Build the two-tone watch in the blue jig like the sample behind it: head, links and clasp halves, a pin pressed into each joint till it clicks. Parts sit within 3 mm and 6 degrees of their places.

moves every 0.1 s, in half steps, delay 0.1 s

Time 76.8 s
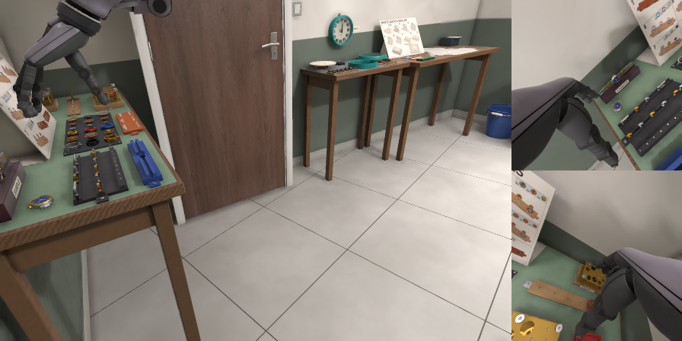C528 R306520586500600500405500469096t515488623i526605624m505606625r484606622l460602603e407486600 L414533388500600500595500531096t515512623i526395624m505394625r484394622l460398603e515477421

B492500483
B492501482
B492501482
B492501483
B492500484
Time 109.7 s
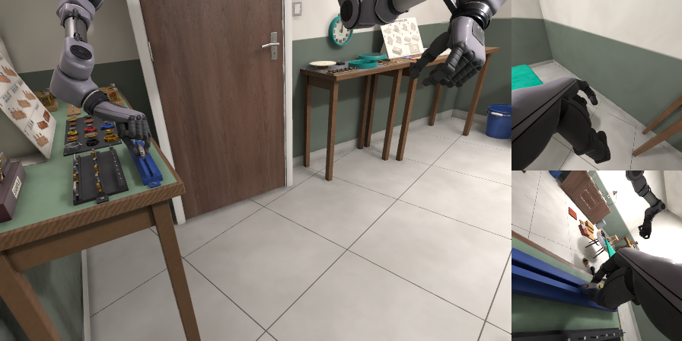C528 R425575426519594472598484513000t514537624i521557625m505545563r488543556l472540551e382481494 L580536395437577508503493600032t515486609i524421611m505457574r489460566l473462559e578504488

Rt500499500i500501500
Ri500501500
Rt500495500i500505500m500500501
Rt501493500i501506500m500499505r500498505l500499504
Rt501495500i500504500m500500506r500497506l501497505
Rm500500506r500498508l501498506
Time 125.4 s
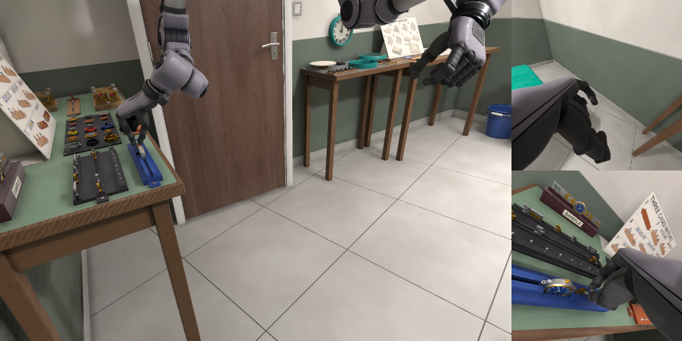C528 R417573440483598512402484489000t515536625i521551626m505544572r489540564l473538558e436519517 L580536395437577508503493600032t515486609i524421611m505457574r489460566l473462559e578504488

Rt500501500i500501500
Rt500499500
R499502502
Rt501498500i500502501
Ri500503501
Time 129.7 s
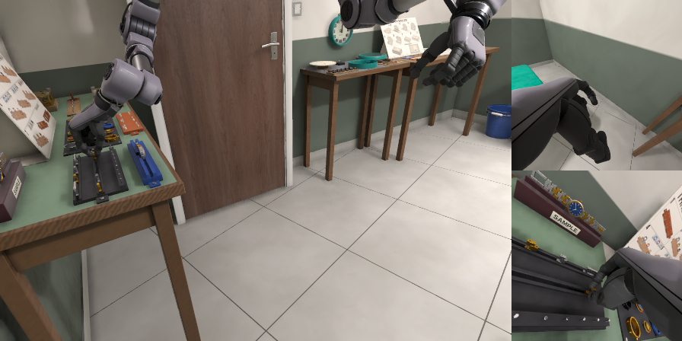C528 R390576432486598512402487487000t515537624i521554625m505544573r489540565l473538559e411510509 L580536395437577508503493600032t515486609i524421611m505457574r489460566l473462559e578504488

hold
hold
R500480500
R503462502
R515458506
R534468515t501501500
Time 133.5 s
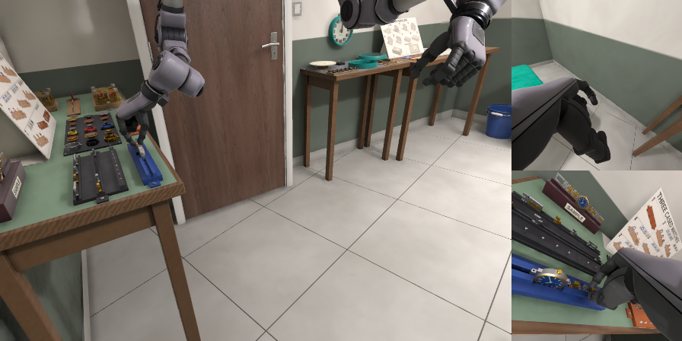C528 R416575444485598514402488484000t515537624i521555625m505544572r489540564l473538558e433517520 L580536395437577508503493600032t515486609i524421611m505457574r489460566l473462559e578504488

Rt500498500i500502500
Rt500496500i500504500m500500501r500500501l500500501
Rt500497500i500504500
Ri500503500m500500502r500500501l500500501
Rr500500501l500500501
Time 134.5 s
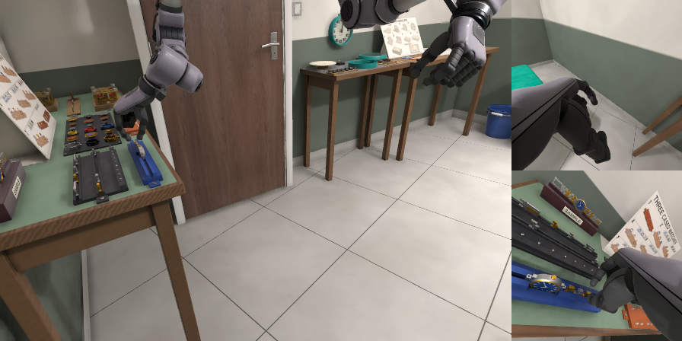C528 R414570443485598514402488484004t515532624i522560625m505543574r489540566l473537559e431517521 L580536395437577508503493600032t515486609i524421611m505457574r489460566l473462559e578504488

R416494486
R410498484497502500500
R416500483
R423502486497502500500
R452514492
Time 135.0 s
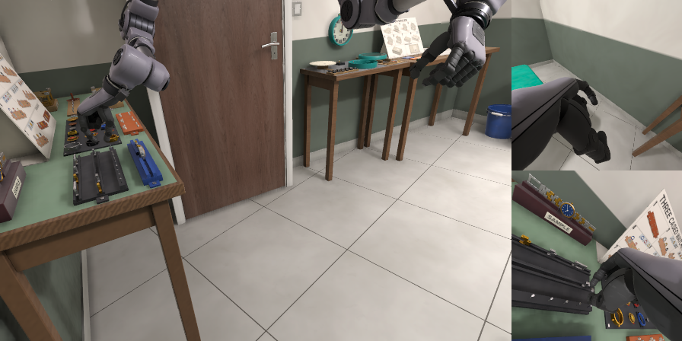C528 R392569439485598512402487486004t515532624i522560625m505543574r489540566l473537559e408507515 L580536395437577508503493600032t515486609i524421611m505457574r489460566l473462559e578504488

R475526497
R494532498
R500530500500500500500
R500518500
hold
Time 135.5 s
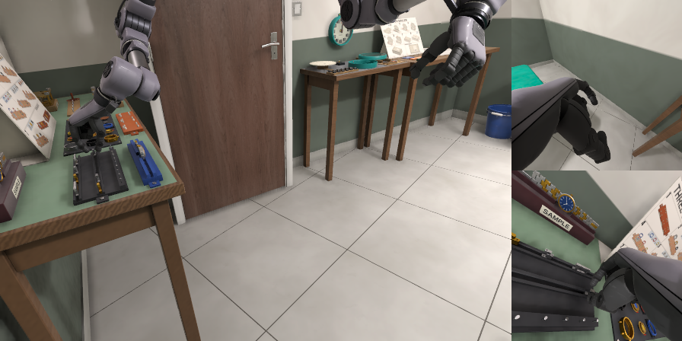C528 R387576438486598512402487487004t515532624i522560625m505543574r489540566l473537559e406506513 L580536395437577508503493600032t515486609i524421611m505457574r489460566l473462559e578504488

hold
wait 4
Rt500504500i500498500
Rt500505500i499496500
Rt500505500
Rt500505500i499496500
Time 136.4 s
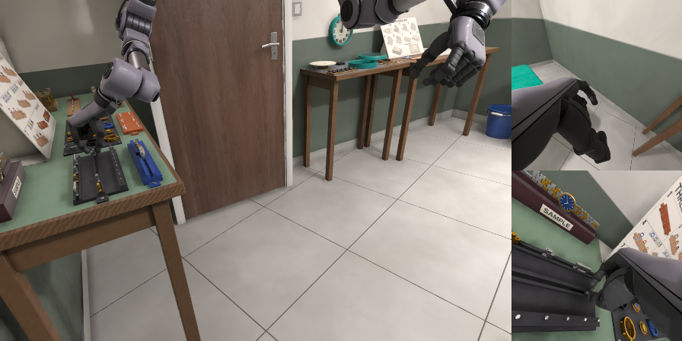C528 R387576438486598512402487487000t515535624i521558625m505543574r489540566l473537559e407506513 L580536395437577508503493600032t515486609i524421611m505457574r489460566l473462559e578504488

Rt500505500i499496500
Rt500503500i499495500
Rt501501499i500498499
Rm500500499r500500499l500500499
Rt501502499i500500499m500500498
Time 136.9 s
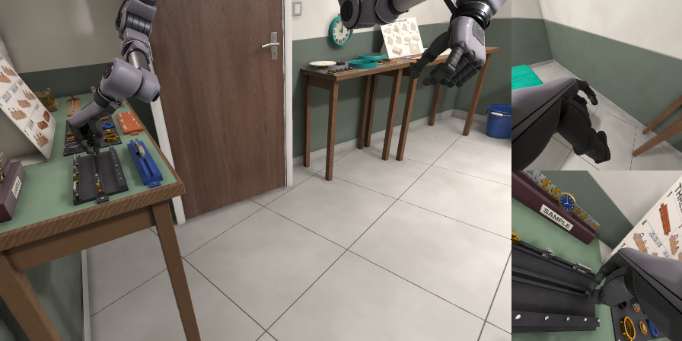C528 R387576438486598512402487487000t514538625i521554626m505543574r489540566l473537559e407506513 L580536395437577508503493600032t515486609i524421611m505457574r489460566l473462559e578504488

Rr500500498
hold
Rl500500499
hold
R500490500
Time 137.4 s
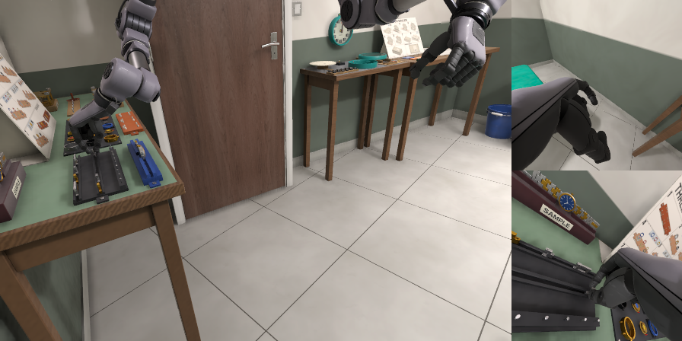C528 R387576438486598512402487487000t515539624i521555626m505543572r489540564l473538558e407506513 L580536395437577508503493600032t515486609i524421611m505457574r489460566l473462559e578504488

R500472500
R509460504
R523462512
R548474523t500501500
R572490533
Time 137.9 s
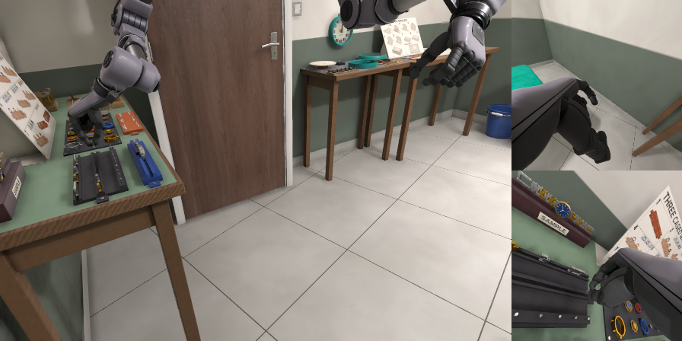C528 R389569439485598511402487487000t515539624i521556626m505543572r489540564l473537558e403504514 L580536395437577508503493600032t515486609i524421611m505457574r489460566l473462559e578504488

R588500535i500498499
R591502527
R573504519t500502499
R551512512i500499500
R524514508
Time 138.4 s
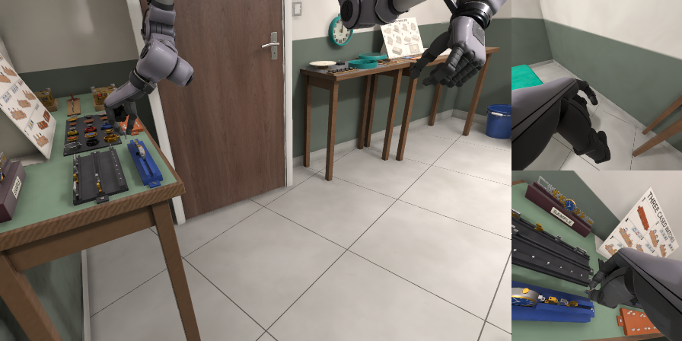C528 R410568447485598512402487487000t515538625i521555625m505543572r489540564l473537558e424513524 L580535395437577508503493600032t515486609i524421611m505457574r489460566l473462559e578504488

hold
hold
Ri500498499
hold
hold
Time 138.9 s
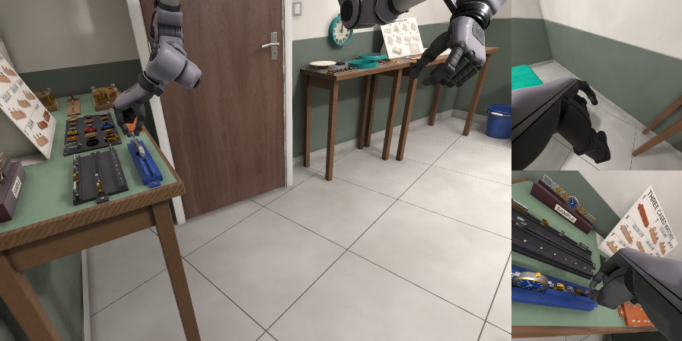C528 R413570448485598512402487487000t515539624i521555625m505543572r489540564l473537558e428515525 L580536395437577508503493600032t515486609i524421611m505457574r489460566l473462559e578504488

hold
hold
R503508500498506506500
R507514500496512512500
R507516500496510509500
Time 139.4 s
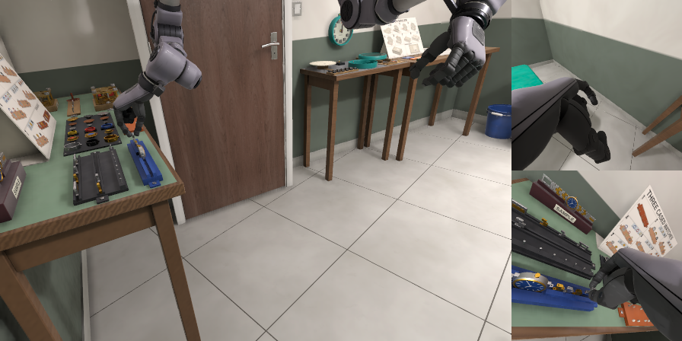C528 R413570448484598512402485488000t514539624i521555625m505543572r489540564l473537558e430515525 L580536395437577508503493600032t515486609i524421611m505457574r489460566l473462559e578504488

R502514501
R497508500
hold
hold
R500502500
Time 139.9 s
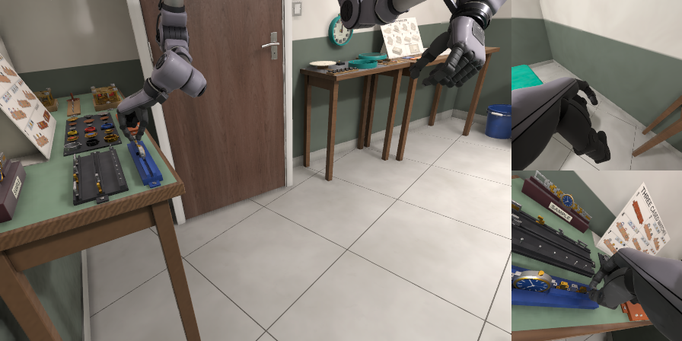C528 R414573448480598510402481493000t514539624i521555625m505543572r489540564l473537558e433517524 L580536395437577508503493600032t515486609i524421611m505457574r489460566l473462559e578504488

hold
hold
hold
R500492500
R500484500
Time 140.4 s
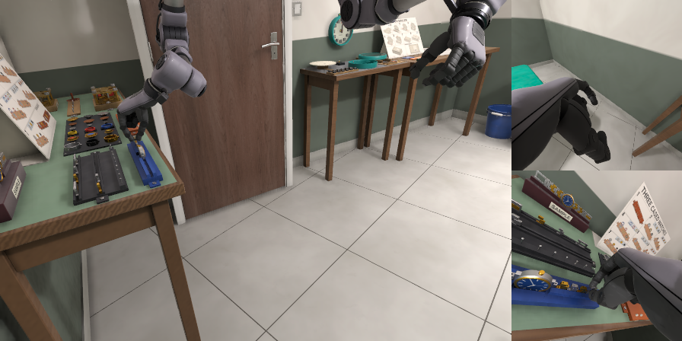C528 R414573448481598510402481493000t514539624i521555625m505543572r489540564l473537558e433517524 L580536395437577508503493600032t515486609i524421611m505457574r489460566l473462559e578504488

R500488500
hold
hold
hold
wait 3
R499506502495498504500
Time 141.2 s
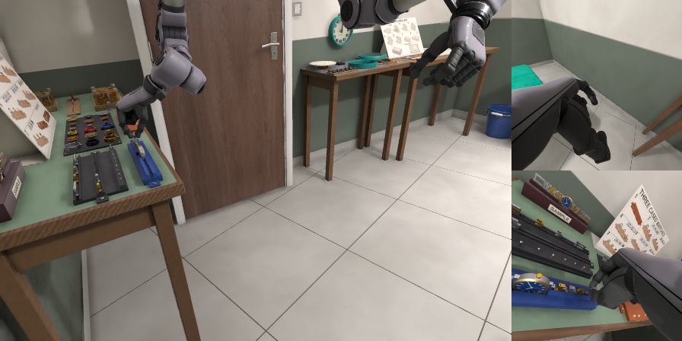C528 R414571448481598510402481493000t514539624i521555625m505543572r489540564l473537558e433516524 L580536395437577508503493600032t515486609i524421611m505457574r489460566l473462559e578504488

R499512502491498508500
R500512503492498507500
R502512501
R500506500
hold
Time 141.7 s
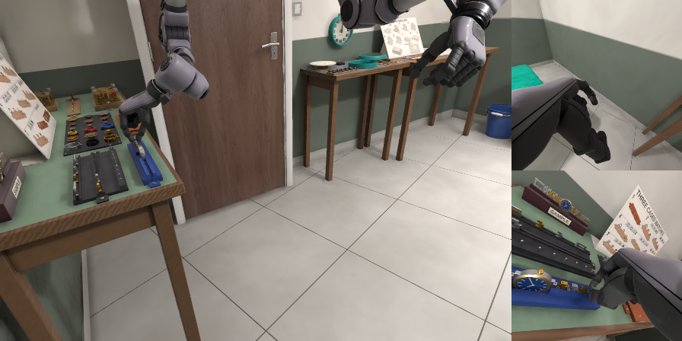C528 R414574448476597505403477493000t514539624i521555625m505543572r489540564l473537558e435516526 L580536395437577508503493600032t515486609i524421611m505457574r489460566l473462559e578504488

hold
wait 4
R500506500
R500510500t501501500
R500508500i500499500
Rt500499500i500501500
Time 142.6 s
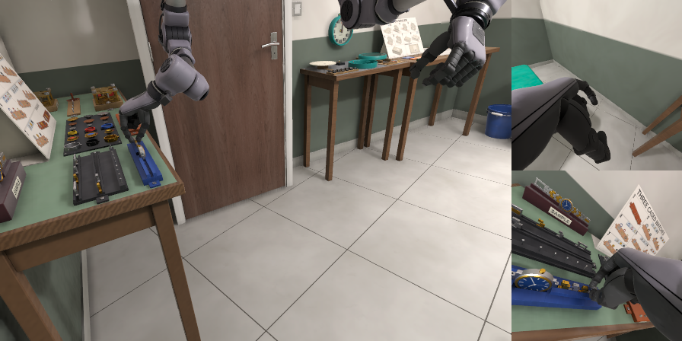C528 R414574448476597505403477493000t514540624i521555625m505543572r489540564l473537558e435516526 L580535395437577508503493600032t515486609i524421611m505457574r489460566l473462559e578504488

Rt500498501
Rt500497501
Rt501496501i500501500
Rt501493501i500503500
Rt501492501
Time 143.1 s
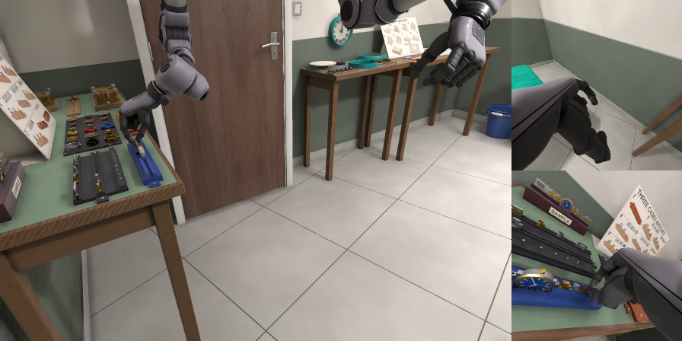C528 R414574448477597505403477493000t514540623i521558625m505543572r489540564l473537558e435516526 L580536395437577508503493600032t515486609i524421611m505457574r489460566l473462559e578504488

Rt501492501
Rt501491501i500499500
R499506504501500498500t501491502i500499500
R489504515507496490500t501490502
R484500525512492484500
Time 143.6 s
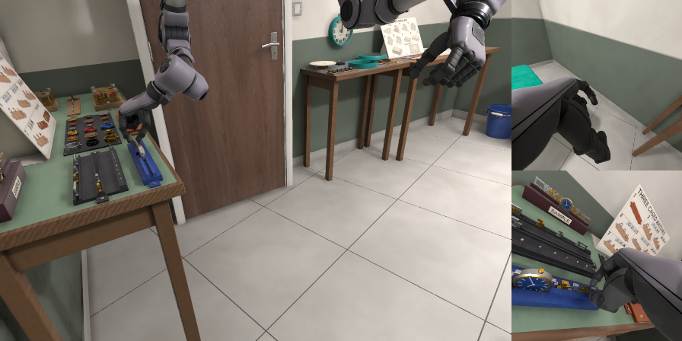C528 R413574448478597506403478492000t515538622i521559625m505543572r489540564l473537558e435516526 L580536395437577508503493600032t515486609i524421611m505457574r489460566l473462559e578504488

R496500529512494487500t499491503
R515502523508496493500t499495502
R519500511502498497500t499502500i500501500m500500501r500500501l500500501
Rt500504499m500500502r500500502
Rt500504499i500501500l500500501
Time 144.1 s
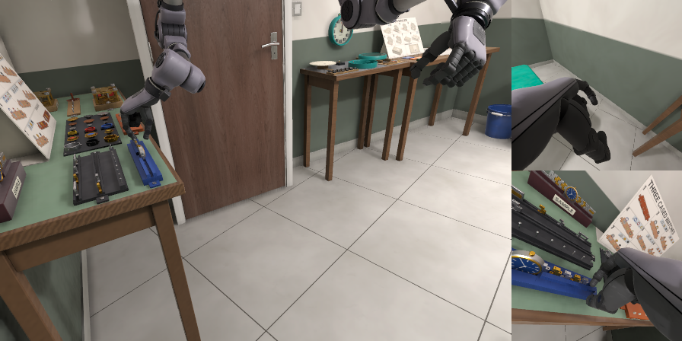C528 R414574454485598511402487487007t515530625i522559625m505543573r489540564l473537558e431514530 L580535395437577508503493600032t515486609i524421611m505457574r489460566l473462559e578504488

Rl500500501
R501500498
R503500492
R505502486
R510502483
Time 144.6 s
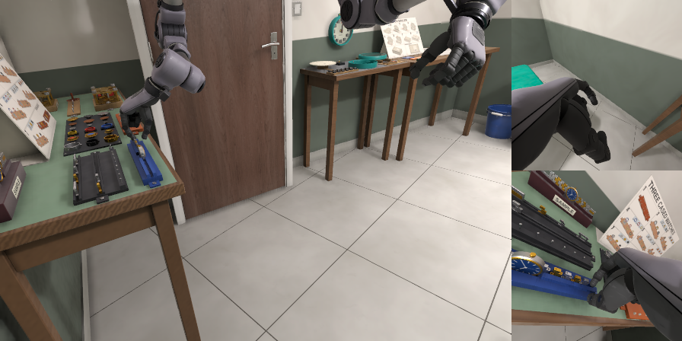C528 R414574453485598512402487487005t515532624i522560625m505543574r489540566l473537559e431514530 L580536395437577508503493600032t515486609i524421611m505457574r489460566l473462559e578504488

R510500483
R509500484
R506502485
R506502485
R508500486
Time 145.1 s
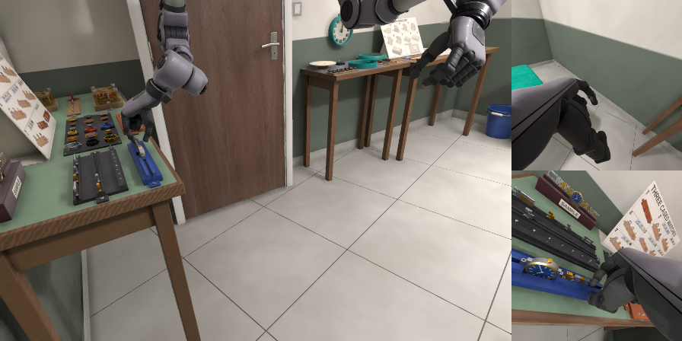C528 R417575448485598512402487487005t515532624i522560625m505543574r489540566l473537559e434516526 L580536395437577508503493600032t515486609i524421611m505457574r489460566l473462559e578504488

R505500489
R504502491
hold
hold
hold
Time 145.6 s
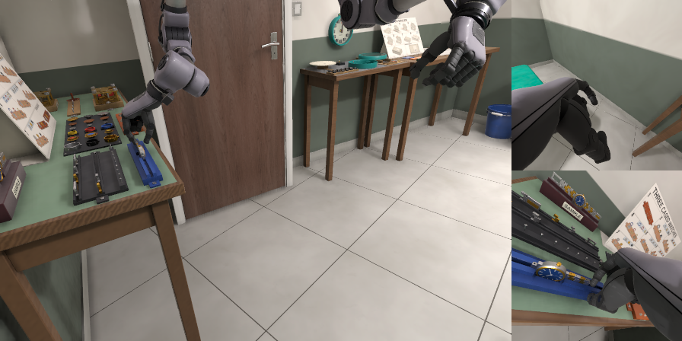C528 R418575446485598512402487487004t515532624i522560625m505543574r489540566l473537559e436517523 L580536395437577508503493600032t515486609i524421611m505457574r489460566l473462559e578504488

hold
R499492502
R498484503
R494474491
R490470470
R482478440
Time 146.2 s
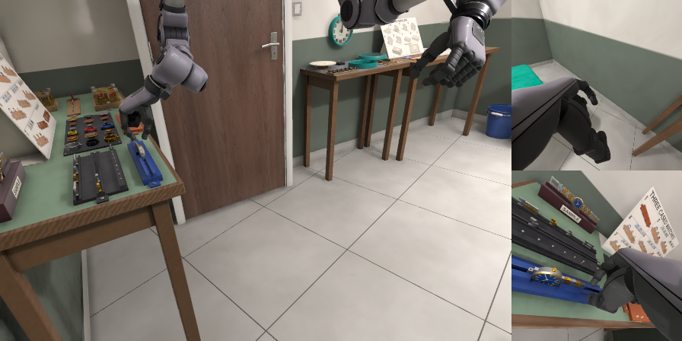C528 R417571445485598511402487487004t515532624i522560625m505543574r489540566l473537559e434517523 L580536395437577508503493600032t515486609i524421611m505457574r489460566l473462559e578504488

R476492415
R471498401
R470498399
R469498400
R469500400
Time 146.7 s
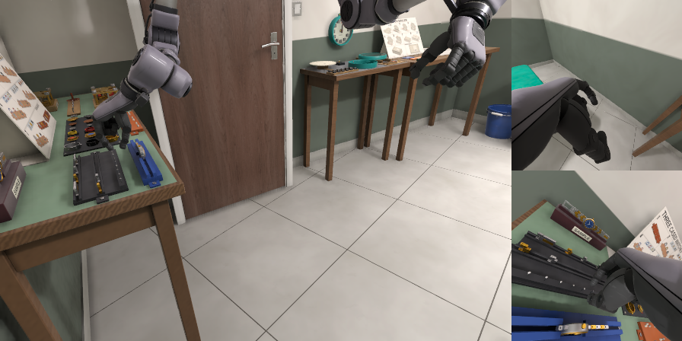C528 R410569421485598512402487487004t515532624i522560625m505543574r489540566l473537559e430518502 L580536395437577508503493600032t515486609i524421611m505457574r489460566l473462559e578504488

R471500401
R472500403
R474498407
R476502415
R482512440
